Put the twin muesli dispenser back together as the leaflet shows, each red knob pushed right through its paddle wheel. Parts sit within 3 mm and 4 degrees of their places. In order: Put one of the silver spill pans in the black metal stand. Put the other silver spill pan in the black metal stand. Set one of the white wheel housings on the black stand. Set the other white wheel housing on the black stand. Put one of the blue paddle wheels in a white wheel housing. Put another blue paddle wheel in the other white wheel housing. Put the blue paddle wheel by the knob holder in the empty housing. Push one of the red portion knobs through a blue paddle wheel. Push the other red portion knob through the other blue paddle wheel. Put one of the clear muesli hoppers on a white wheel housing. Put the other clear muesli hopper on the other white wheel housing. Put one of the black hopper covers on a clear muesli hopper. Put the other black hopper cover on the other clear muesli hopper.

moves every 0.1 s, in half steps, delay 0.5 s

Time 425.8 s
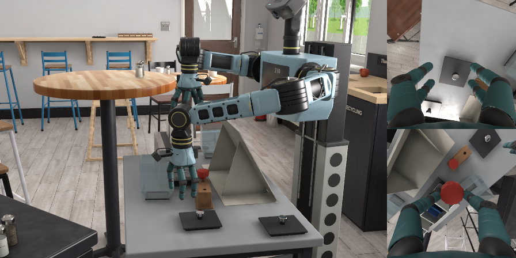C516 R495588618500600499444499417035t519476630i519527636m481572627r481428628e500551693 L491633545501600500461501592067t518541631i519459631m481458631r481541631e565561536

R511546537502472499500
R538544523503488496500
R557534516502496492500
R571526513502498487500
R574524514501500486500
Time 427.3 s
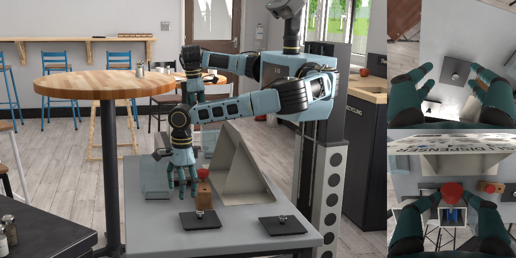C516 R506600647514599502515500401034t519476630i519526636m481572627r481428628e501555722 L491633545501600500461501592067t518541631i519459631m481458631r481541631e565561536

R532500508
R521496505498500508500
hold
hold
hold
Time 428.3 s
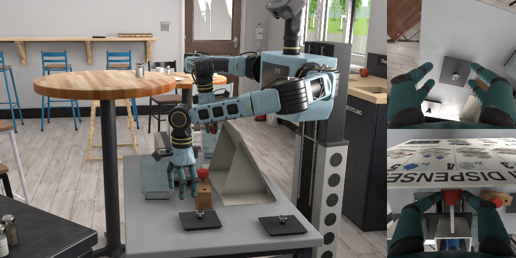C516 R515611648512599501515499401032t519477630i519525636m481572627r481428628e502559724 L491633545501600500461501592067t518541631i519459631m481458631r481541631e565561536

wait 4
R498510501501500497500
R496522500499500494500
R493532499498502492500
R491534500497502490500
R491526500
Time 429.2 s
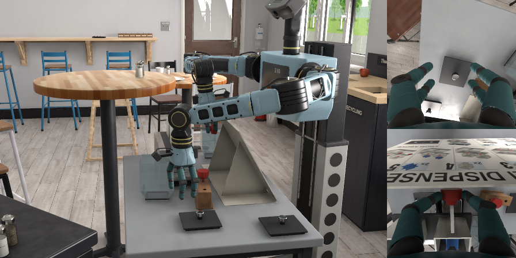C516 R515611648512599501515499401032t519477630i519525636m481572627r481428628e501559723 L491633545501600500461501592067t518541631i519459631m481458631r481541631e565561536

R488514500
R484506500e499494498
R480500497e499494498
R473500497
R466498496
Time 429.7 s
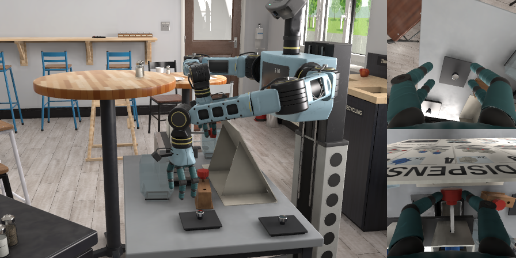C516 R514616647517598500515498401032t519477630i519525636m481572627r481428628e502563724 L491633545501600500461501592067t518541631i519459631m481458631r481541631e565561536

R458500494497500499500
R451498495496500500500
R449498494494500501500
R449500494494500501500
R456500495
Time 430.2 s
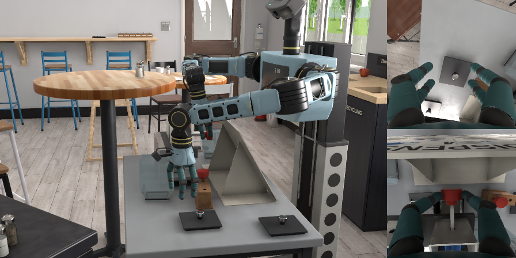C516 R510617647518598500514497401032t519477630i519525636m481572627r481428628e502562724 L491633545501600500461501592067t518541631i519459631m481458631r481541631e565561536

R466502496
R473502497
R481502499
R488502500
hold
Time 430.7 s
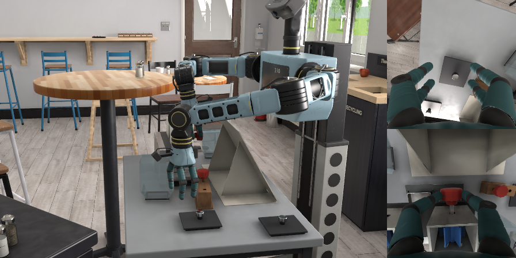C516 R500617645518598497514494401032t519477630i519525636m481572627r481428628e501563723 L491633545501600500461501592067t518541631i519459631m481458631r481541631e565561536

hold
hold
R494502501
R491502500
hold
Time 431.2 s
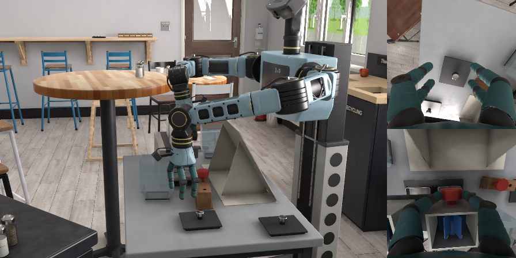C516 R496617645518598496515494401032t519477630i519525636m481572627r481428628e501563722 L491633545501600500461501592067t518541631i519459631m481458631r481541631e565561536

hold
hold
hold
hold
R493504499
R491504500
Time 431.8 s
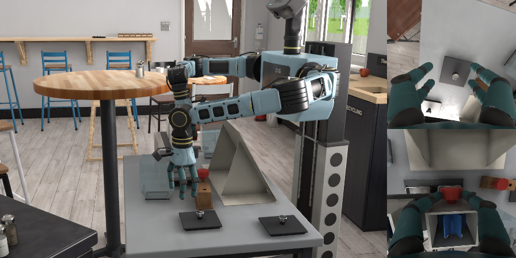C516 R495617645518598496515494401032t519477630i519525636m481572627r481428628e501563721 L491633545501600500461501592067t518541631i519459631m481458631r481541631e565561536

hold
hold
R496502500
hold
hold
R498502501t500499501i500493499m500503499r500496499
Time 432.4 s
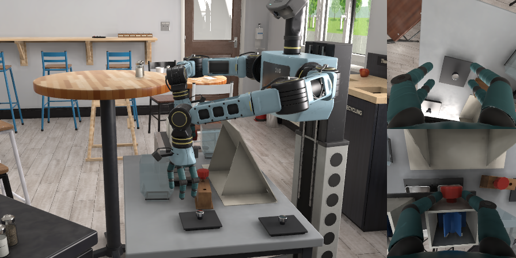C516 R494617645519598496515494401032t519477630i519525636m481572627r481428628e501563721 L491633545501600500461501592067t518541631i519459631m481458631r481541631e565561536

Rt500501500i500501500m500499500r500501500
R501500502t500498500i500502500m500501500r500499500
R504496503t500497499i500505499r500501500
R504476503t500483500i500512497m500499501r500502501
R505452502t500461499i500534492m500496502r500505502
R507428501t499464501i500551488m500494503r500505503e499466498 Le498502501
R508416498t499479500i500534494r500505503
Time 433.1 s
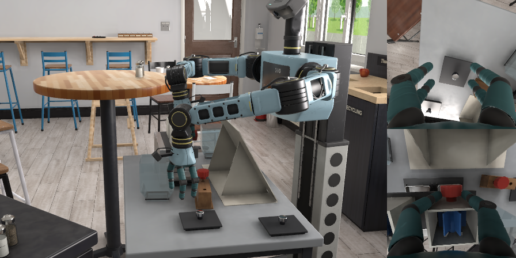C516 R494617644518598497515494401034t519476631i519526636m481573627r481427627e501563721 L491633545501600500461501592067t518541631i519459631m481458631r481541631e565561536

R512422480503502501500t500492500i500512499m500496502
R516436455505504504500t500498500i500497502
R522458415508508510500i500494503
R527476380510512515500r500501500
R532500359510514518500e498478352
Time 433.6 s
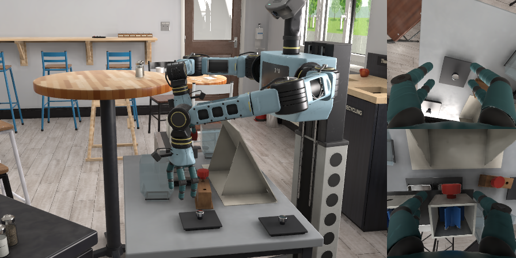C516 R494611645518598496514494401098t519442631i519556631m481570629r481430629e501561722 L491633545501600500461501592067t518541631i519459631m481458631r481541631e565561536

R535522353508516518500e511486346
R533552365503516519500e519502364
R527580384499516519500e521522390
R522608412495514516500e519542419
R517626436493512513500e515554441
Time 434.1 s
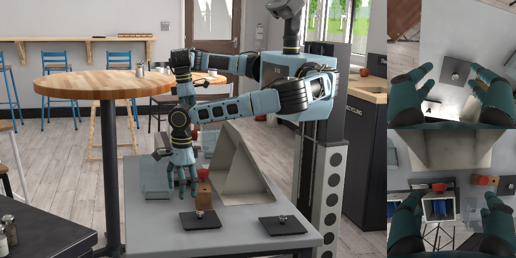C516 R497600634514599499511498401111t519434631i519567630m481567631r481433631e499554709 L491633545501600499461501592067t518541631i519459631m481458631r481541631e565561536

R512622459e513556461
R507602480e508548477
R505568493
hold
hold
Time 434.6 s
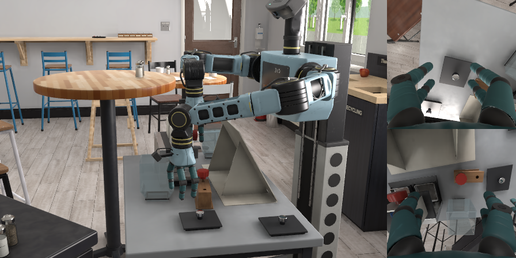C516 R502610608503600503500503400111t519434631i519566631m481567631r481434631e502555683 L491633545501600500461501592067t518541631i519459631m481458631r481541631e565561536

hold
hold
hold
hold
hold
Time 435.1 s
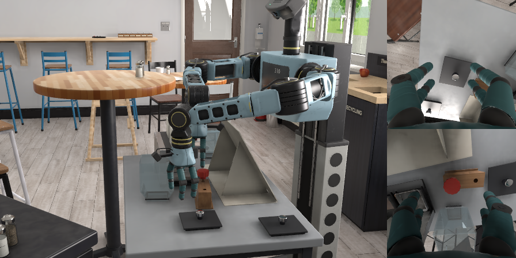C516 R503629603500600501497501400111t519434631i519566631m481567631r481434631e503563678 L491633545501600500461501592067t518541631i519459631m481458631r481541631e565562536

R500500504
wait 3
R502512504t500506500i500494500m500493500r500506500
R504528503497502499500t500512500i500488500m500487500r500513500
R504544503i500488500m500488500r500512500
R504552503t500510500i500489500m500488500r500511500
R504550503t500511500i500489500m500488500r500511500
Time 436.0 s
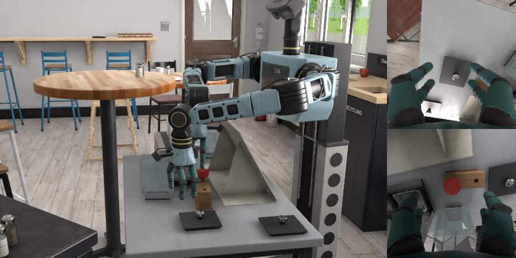C516 R503629603500600501497501400111t519434631i519566631m481567631r481434631e503564678 L491633545501600500461501592067t518541631i519459631m481458631r481541631e565562536

R504542503t500511500i500489500m500488500r500512500
R504526503t500506500i500495500m500496500r500505500
R501514502t500508500i500486500m500486500r500514500
Rt500503500i500496500m500496500r500504500
Ri500497500m500496500r500504500
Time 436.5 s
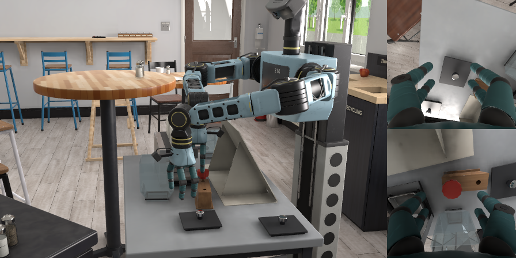C516 R503636603500600500496500400087t519449632i519552631m481551631r481448631e504568678 L491633545501600500461501592067t518541631i519459631m481458631r481541631e565562536

Rm500502500r500498500
hold
Rt500506500i500492500m500509500r500490500
Rt500515500i500486501m500510501r500492501
Ri500488502m500514499r500486499
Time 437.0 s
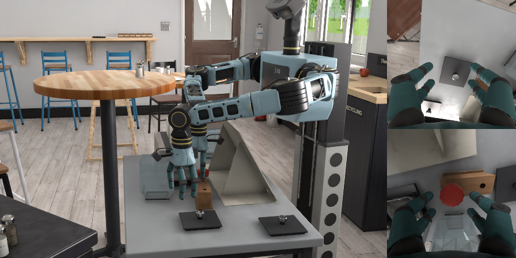C516 R503641603500600500496500400063t519460632i519539631m481538631r481461631e504570678 L491633545501600500461501592067t518541631i519459631m481458631r481541631e565562536

Ri500489501m500515498r500485498
Ri500488500m500514497r500486497
Rt500502499i500487499m500511498r500489498
Rt500504498i500486499m500508499r500492499
Rt500507497i500485498m500507499r500493499
Rt500510497m500506499r500493499
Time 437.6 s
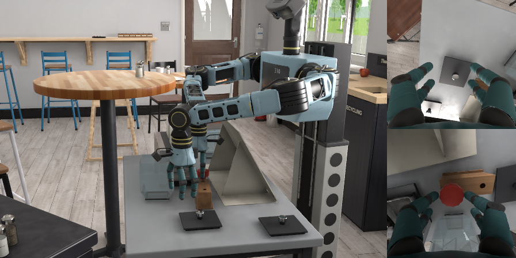C516 R503641603500600500496500400039t519473632i519528633m481551632r481449632e504570678 L491633545501600500461501592067t518541631i519459631m481458631r481541631e565562536

Rt500512497m500507498r500493498
Rt500514497m500506498r500493498
hold
hold
hold
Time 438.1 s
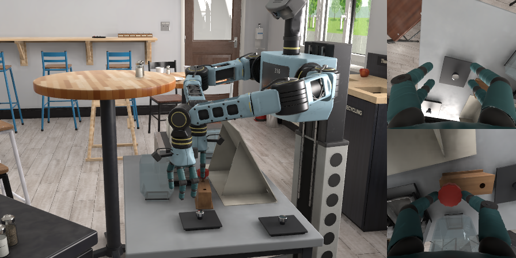C516 R503641602500600500496500400036t519472631i519524634m481565629r481435629e504570678 L491633545501600500461501592067t518541631i519459631m481458631r481541631e565562536

R502472504
R502442504
R502404504e493450508
R502374508e491438509
R499354523501498497500e490430524
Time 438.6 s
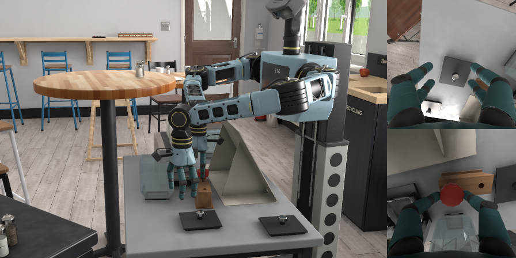C516 R503641603500600499496499400035t519475630i519526635m481572627r481426627e504570678 L491633545501600500461501592067t518541631i519459631m481458631r481541631e565562536

R496346546501496497500e487430546
R491348574502494495500e485432568
R488352598501492493500
R482362620501492493500
R477374636501490493500
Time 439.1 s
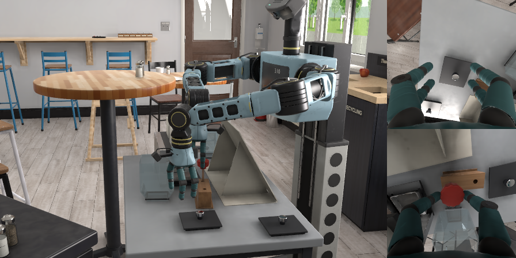C516 R503626603500600499496499400035t519476630i519527635m481573627r481426627e502561681 L491633545501600500461501592067t518541631i519459631m481458631r481541631e565561536

R468392648502490495500
R458410656502488495500e511478631
R446432662502488499500e520488635
R436452666503488501500e529496630
R430474667503488505500
